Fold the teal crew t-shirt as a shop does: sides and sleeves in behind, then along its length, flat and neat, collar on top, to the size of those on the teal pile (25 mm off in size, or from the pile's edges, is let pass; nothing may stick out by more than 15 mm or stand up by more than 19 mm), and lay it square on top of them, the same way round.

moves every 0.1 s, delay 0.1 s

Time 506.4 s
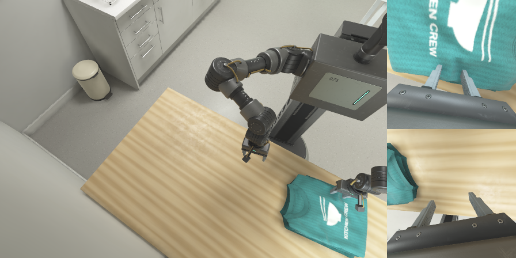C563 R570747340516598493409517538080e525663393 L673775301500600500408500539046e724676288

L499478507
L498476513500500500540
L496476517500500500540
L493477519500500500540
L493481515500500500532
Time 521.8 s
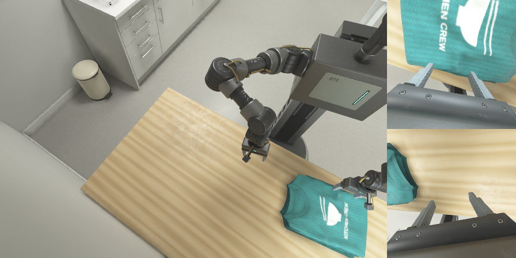C563 R570747340516598493409517538080e525663393 L677771301500600501408500539085e728672289

L499511500
L499511501499500501495
L499511501
L498510501500500500495
L497509501
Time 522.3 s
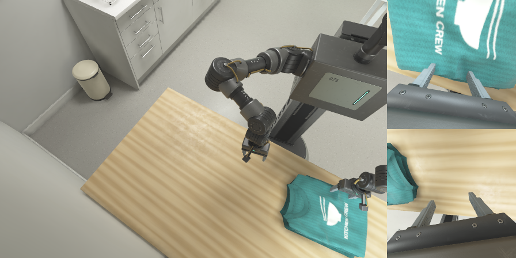C563 R570747340516598493409517538080e525663393 L676776301500600500408500539070e727676288

L497509501500500500495
L497508501
L498506501500500500495
L498504501
L499502501500500500495
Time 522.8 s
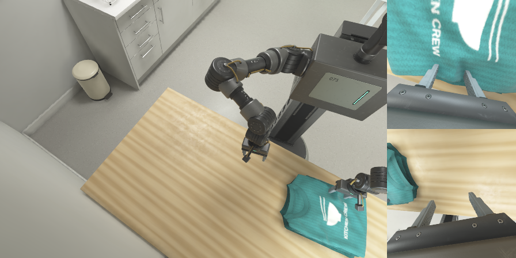C563 R570747340516598493409517538080e525663393 L675780302500600500408500539061e725679288

L499499501
L499495500500500500495
L498490501
L498487501500500500495
L497485502
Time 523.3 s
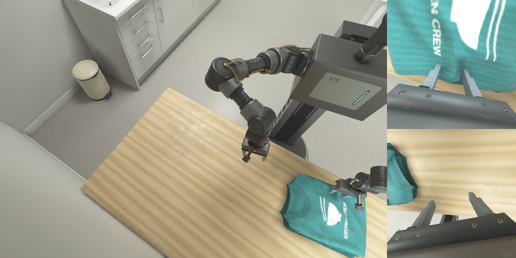C563 R570747340516598493409517538080e525663393 L674777302500600500408500539047e725677288

L496486502500500500495
L493491502
L492498502500500500495
L494504501
L497509501500500500495
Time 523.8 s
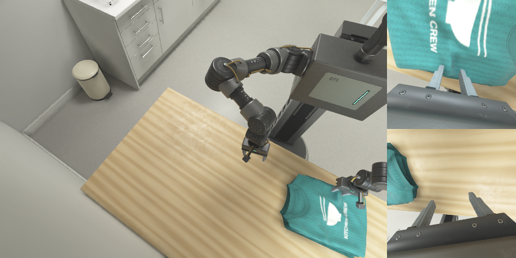C563 R570747340516598493409517538080e525663393 L672773303500600500408500539036e723674289

L499511501e497505499
L498511501500500500495
L497509501
L497509502500500500495
L498508501
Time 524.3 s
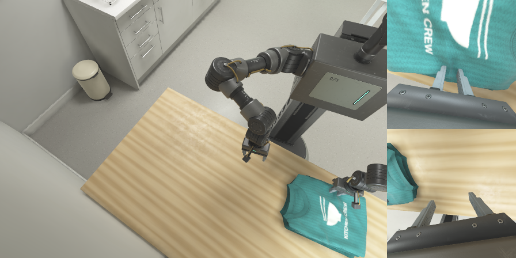C563 R570747340516598493409517538080e525663393 L671778303500600500408500539026e720677289

L498507501500500500495
hold
L499501501500500500495
L499498501
L499495501500500501497
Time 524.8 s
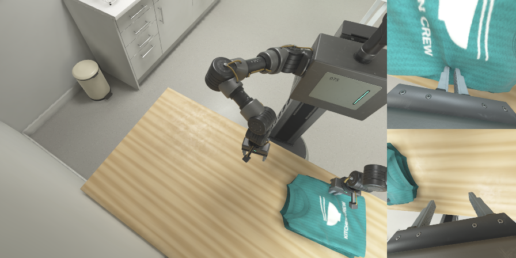C563 R570747340516598493409517538080e525663393 L670780304500600500408500539012e719679288

L499491501
L498486501500500500497
L498482501
L497479503500500500540
L498477506500500500540
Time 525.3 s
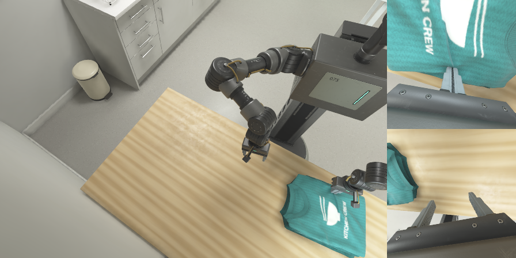C563 R570747340516598493409517538080e525663393 L669774304500600500408500539003e720674289

L500475509500500500540
L502475510500500500540
L503477511500500500540
L503481509501500500540e502482504
L503485506501500500540e502484504
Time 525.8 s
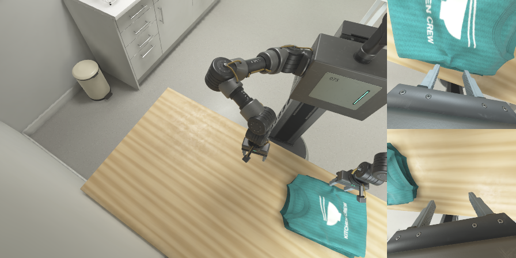C563 R570747340516598493409517538080e525663393 L669762309500600499408500539070e721665290

L502491503500500500533e502492502
L501496501500500500500e500498501
hold
hold
hold
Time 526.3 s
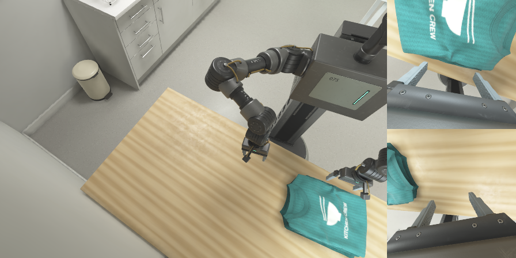C563 R570747340516598493409517538080e525663393 L670759310500600500408500539110e721663291

L506499499
L512496497
L520494495
L524493495
L526492494
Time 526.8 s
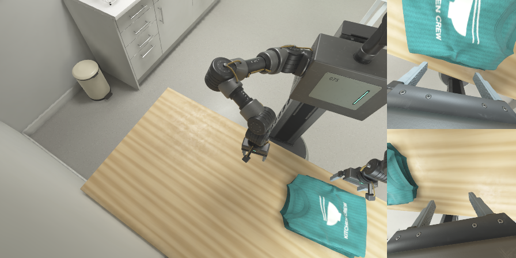C563 R570747340516598493409518538080e525663393 L675758308500600500408500539110e726662291

L525492494
L522493495
L517494496
L510497498
L504499499
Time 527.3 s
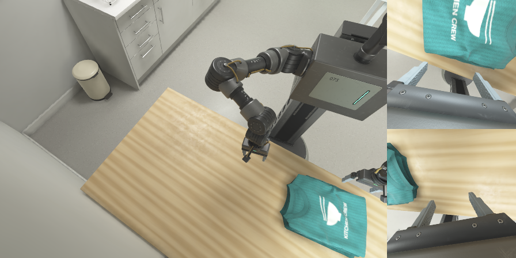C563 R570747340516598493409517538080e525663393 L686754306499600500408499539110e740660292

hold
hold
L504502496500500500495
L508505492
L513510487500500500495
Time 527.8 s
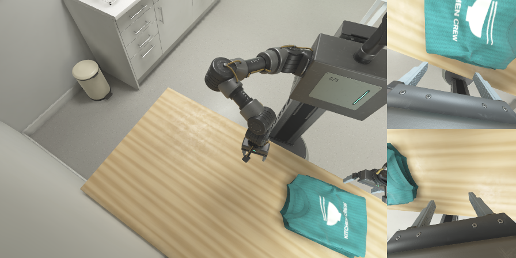C563 R570747340516598493409518538080e525663393 L687755304500600500408500539105e742661292

L516513483500500500495
L517516482
L516518483500500500495e514511501
L514520486
L512520488499500500495
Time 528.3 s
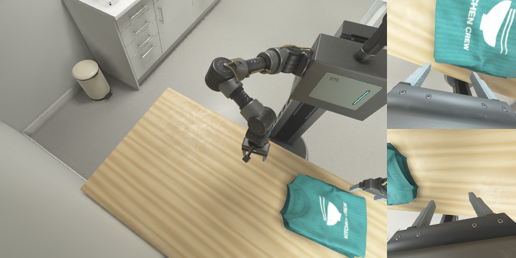C563 R570747340516598493409517538080e525663393 L694762297500600500408500539095e748666292

L509521491
L508522493500500500495
L505518496
L503514498500500500495
L501511499
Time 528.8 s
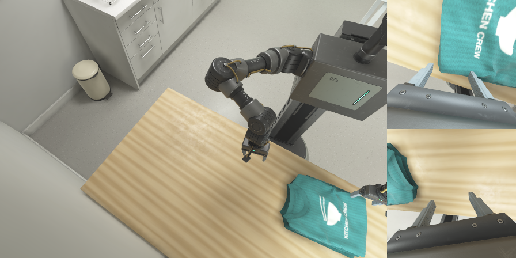C563 R570747340516598493409517538080e525663393 L698772293500600500408500539080e751673292

L501510500499500500495
L501509500
L501509500500500500495
L501508499
L501507499500500500495
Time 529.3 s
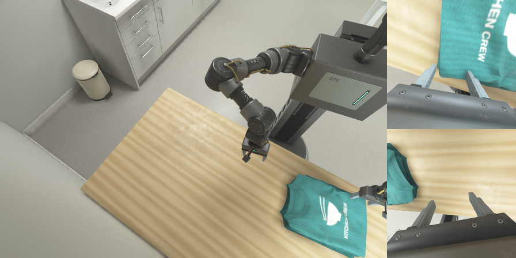C563 R570747340516598493409517538080e525663393 L698777293500600500408500539070e751677291

L502505499
L503504499500500500495
L504502499
L505501499500500500495
L505501498
